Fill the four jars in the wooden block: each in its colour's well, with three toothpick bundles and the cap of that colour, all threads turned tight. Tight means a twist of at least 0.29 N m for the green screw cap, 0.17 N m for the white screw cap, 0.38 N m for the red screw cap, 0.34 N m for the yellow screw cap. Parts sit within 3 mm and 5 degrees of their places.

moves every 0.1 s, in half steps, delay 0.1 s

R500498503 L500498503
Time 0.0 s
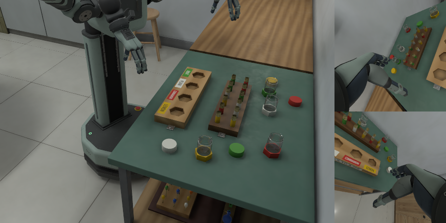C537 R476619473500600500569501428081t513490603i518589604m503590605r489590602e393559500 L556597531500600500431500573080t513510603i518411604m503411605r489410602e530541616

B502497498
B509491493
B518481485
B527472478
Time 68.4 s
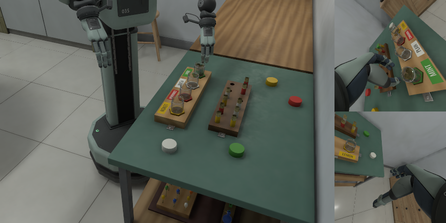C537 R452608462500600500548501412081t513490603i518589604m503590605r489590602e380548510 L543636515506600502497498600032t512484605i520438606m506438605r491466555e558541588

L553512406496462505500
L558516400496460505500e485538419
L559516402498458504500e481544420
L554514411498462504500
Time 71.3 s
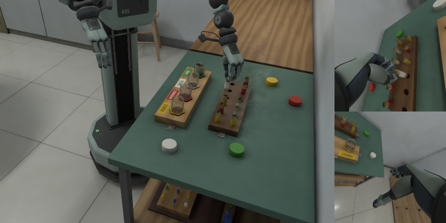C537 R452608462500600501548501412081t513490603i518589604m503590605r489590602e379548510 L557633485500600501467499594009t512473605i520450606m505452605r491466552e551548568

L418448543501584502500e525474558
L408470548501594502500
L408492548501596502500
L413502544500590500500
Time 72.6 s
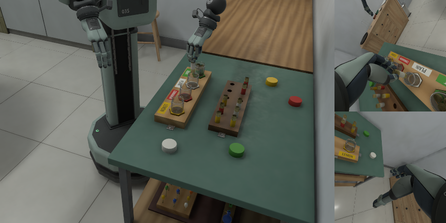C537 R452608462500600501548501412081t513490603i518589604m503590605r489590602e380548510 L528628499498600501563501578009t512473605i520450606m505452605r491466551e557546578

L501540502498500504500
L502544503496500505500
L503542508492498509500
L506532508490498510500
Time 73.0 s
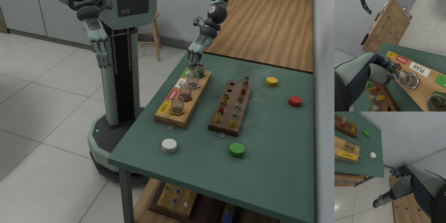C537 R452608462500600501548501412081t513490603i518589604m503590605r489590602e380548510 L528637499494600498563505578009t512473605i520450606m505452605r491466551e561552576

L505520506491500512500
L504510505
hold
hold
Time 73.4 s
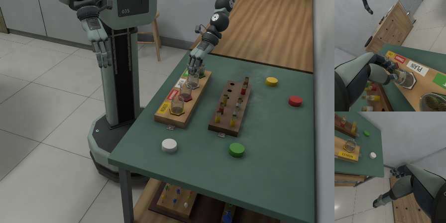C537 R453608462500600500548501412081t513490603i518589604m503590605r489590602e379548510 L529641499488599493562513577009t512473605i520450606m505452605r491466551e564555577

hold
L498498501t500496499i499504499m500501500
L498498501500498500500t500499500i500501500m500501500
Lt500501500i500499500m500499500
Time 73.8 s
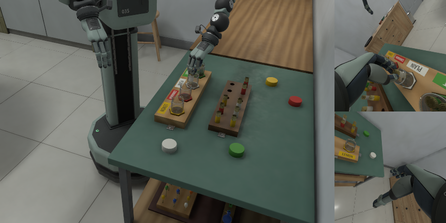C537 R452608462500600501548501412081t513490603i518589604m503590605r489590602e379548510 L529641499488599493562513578010t512473605i520450606m505452605r491466551e564555577

hold
Lt500501500i500499500m500499500
Li500499500m500498500
L498496501t500503500i500497500m500497500
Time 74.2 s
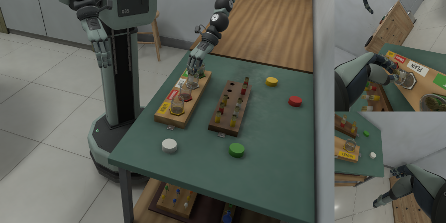C537 R452608462500600501548501412081t513490603i518589604m503590605r489590602e380548510 L529641499488599493561513578013t512475605i521448606m505450605r491466551e564555577

L498490501t500506500i499493499m500493500r500500502
L501474502t501508500i499491499m500490500r500500503
L506464498500496500500t501507500i500492499m500491500r500500504
L526472478503480498500t501503500
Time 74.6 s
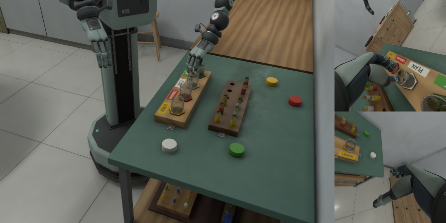C537 R452608462500600501548501412081t513490603i518589604m503590605r489590602e380548510 L529637499488599493561513578027t512481605i520441605m505442605r491466553e563553579

L551488458508460497500
L576504434510440497500e489512468
L595514420512426496500
L603518414511418494500
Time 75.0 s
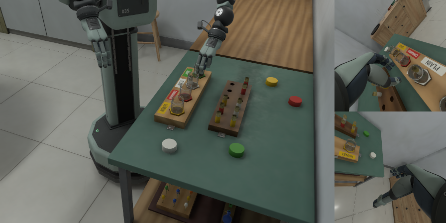C537 R452608462500600500548501412081t513490603i518589604m503590605r489590602e380548510 L541636488492600496532506594032t513483605i520438605m505438605r491466555e560554573

L602516412508418491500i500501500
L596514417506422491500
L584516428504432492500
L556524454502454493500
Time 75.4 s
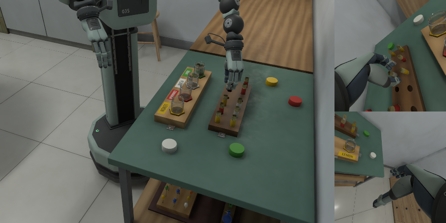C537 R452608462500600500548501412081t513490603i518589604m503590605r489590602e379548510 L563639470498600500476500597032t513483605i520438605m505438605r491466555e551562557

L527530480502476496500
L509522496
L504508502499498498500
hold
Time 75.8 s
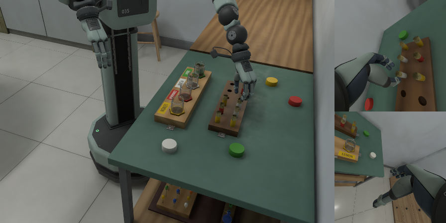C537 R452608462500600501548501412081t513490603i518589604m503590605r489590602e379548510 L568644466500600501461499592032t513483605i520438605m505438605r491466555e548567553

hold
L502504503t500497500i500501500m500502500
L504512502t500494500i500505500m500505500
L504516505t500494500m500505500
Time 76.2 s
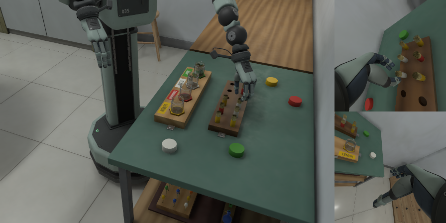C537 R452608462500600501548501412081t513490603i518589604m503590605r489590602e379548510 L569645466500600501461500592029t513482605i520439605m505439605r491466555e548568552

L501514504t500494500i500505500m500505500
L500510503t500495500i500505500m500505500
L500506503t500494500i500505500m500505500
L500502503t500494500i500505500m500505500
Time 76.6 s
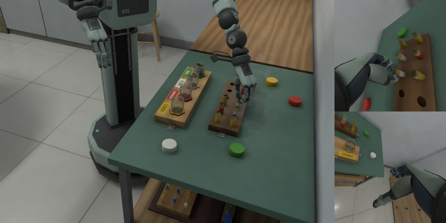C537 R452608462500600501548501412081t513490603i518589604m503590605r489590602e379548510 L569648466500600501461499592016t513474605i520446605m505446605r491466555e548569552

L500502503t500494500i500505500m500505500
Lt500499499i499500500m500506500
L500498503501500502500t500494498i499502499m500501499
L501480502t500492497r500500498
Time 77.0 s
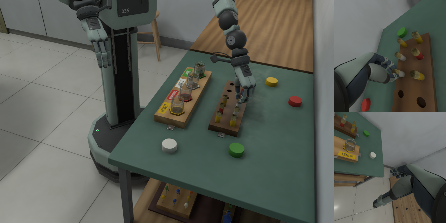C537 R452608462500600500548501412081t513490603i518589604m503590605r489590602e379548510 L569648466500600501461500592011t513473605i520448606m505450606r491466555e548569552

L498454504
L486416515499504498500t500494498m500502499r500500498
L471396531500506500500t501495499i499504499r500500498
L445408558500512500500e510420557
